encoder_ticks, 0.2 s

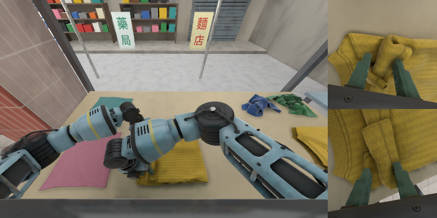R joints 98 -14 -110 87 85 -93 104, 303 76 847, 0 -35 -94, 0 -94 35, 36. L joints 76 31 -73 93 74 -73 -124, 484 78 848, -1 -35 -94, 1 -94 35, 36. Torso joints 468. Base. Head 0 45. Camera 154 0 1389, 71 0 -71, 0 -100 0
3159,1884,801,3036,3016,996,3230,36,2916,2398,1215,3105,2895,1215,642,36,468,0,0,2048,2048,2560

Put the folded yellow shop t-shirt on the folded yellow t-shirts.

3159,1885,804,3038,3013,1000,3231,36,2920,2396,1211,3105,2890,1207,648,36,468,0,0,2048,2048,2561
